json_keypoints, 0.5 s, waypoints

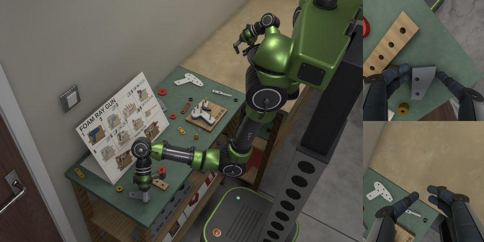R 421 -459 178, 23 -10 -97, -80 -58 -13, 17, tips 0 -18 145, 12 16 146, -12 16 147. L 389 442 17, 1 -2 -100, -64 77 -2, 56, tips 0 37 145, 12 -36 147, -12 -36 147. Base. Camera -116 1025 1281, 35 -59 -73, -84 -54 3
{"right": {"points": [393.4, -446.7, 294.3, 436.1, -448.7, 180.7, 406.7, -470.0, 175.9], "thumb": [0.0, -17.6, 145.3], "index": [11.5, 15.8, 146.2], "middle": [-11.5, 16.4, 146.8]}, "left": {"points": [387.5, 443.7, 136.9, 364.6, 470.7, 16.2, 413.0, 412.7, 17.7], "thumb": [0.0, 36.7, 145.2], "index": [11.5, -35.9, 146.5], "middle": [-11.5, -36.0, 146.5]}, "base": [0.0, 0.0, 0.000]}

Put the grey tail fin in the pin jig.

{"right": {"points": [393.6, -446.5, 294.4, 436.1, -448.5, 180.7, 407.0, -469.6, 176.0], "thumb": [0.0, -17.7, 145.4], "index": [11.5, 15.3, 146.9], "middle": [-11.5, 16.3, 146.9]}, "left": {"points": [388.0, 443.5, 135.4, 368.7, 466.0, 14.9, 409.1, 417.6, 15.9], "thumb": [0.0, 31.5, 145.1], "index": [11.5, -27.9, 146.6], "middle": [-11.5, -27.9, 146.6]}, "base": [0.1, 0.4, 0.000]}
